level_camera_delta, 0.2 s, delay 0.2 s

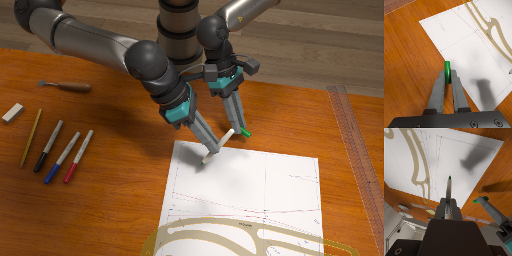R 52 646 396, 54 81 -22, 9 21 97, 10. L 120 721 493, 31 83 -46, -60 -21 -77, 13. Camera 775, 1 83 56, 100 -1 0

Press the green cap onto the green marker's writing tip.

R514502502538549486490 L533488495478436552487
